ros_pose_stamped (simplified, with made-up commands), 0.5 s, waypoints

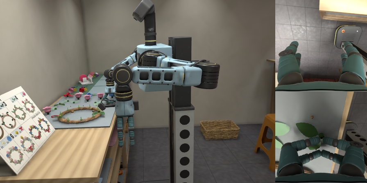R 316 -362 12, 1 10 -99, -100 9 0, 4, tips 19 -9 109, 19 11 109, -19 6 108, -19 -7 108. L 202 501 159, 0 0 -100, 0 -100 0, 112, tips 19 66 131, 19 -66 131, -19 -66 131, -19 66 131. Base. Camera 185 1267 513, -4 -97 -25, -100 5 -5
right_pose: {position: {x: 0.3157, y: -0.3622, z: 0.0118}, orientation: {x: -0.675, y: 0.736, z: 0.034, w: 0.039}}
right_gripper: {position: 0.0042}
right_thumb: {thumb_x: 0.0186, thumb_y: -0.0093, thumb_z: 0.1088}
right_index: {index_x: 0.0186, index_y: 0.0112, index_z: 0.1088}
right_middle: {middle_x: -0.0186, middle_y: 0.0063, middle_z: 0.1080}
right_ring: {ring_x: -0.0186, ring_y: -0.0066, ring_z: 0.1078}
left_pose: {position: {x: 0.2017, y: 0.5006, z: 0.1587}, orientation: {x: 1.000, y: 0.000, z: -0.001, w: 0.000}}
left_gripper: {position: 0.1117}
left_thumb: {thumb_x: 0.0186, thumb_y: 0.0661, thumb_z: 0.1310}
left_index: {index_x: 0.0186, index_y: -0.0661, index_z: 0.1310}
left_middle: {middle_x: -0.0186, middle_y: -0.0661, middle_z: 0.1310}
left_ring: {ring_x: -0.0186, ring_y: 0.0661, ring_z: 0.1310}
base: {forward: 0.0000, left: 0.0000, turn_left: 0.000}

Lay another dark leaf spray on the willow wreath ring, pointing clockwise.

right_pose: {position: {x: 0.3189, y: -0.3540, z: 0.0382}, orientation: {x: -0.674, y: 0.736, z: 0.036, w: 0.040}}
right_gripper: {position: 0.0000}
right_thumb: {thumb_x: 0.0186, thumb_y: -0.0053, thumb_z: 0.1059}
right_index: {index_x: 0.0186, index_y: 0.0041, index_z: 0.1049}
right_middle: {middle_x: -0.0186, middle_y: 0.0022, middle_z: 0.1050}
right_ring: {ring_x: -0.0186, ring_y: -0.0026, ring_z: 0.1048}
left_pose: {position: {x: 0.2021, y: 0.5001, z: 0.1590}, orientation: {x: 1.000, y: 0.000, z: -0.001, w: 0.000}}
base: {forward: 0.0000, left: -0.0001, turn_left: 0.000}
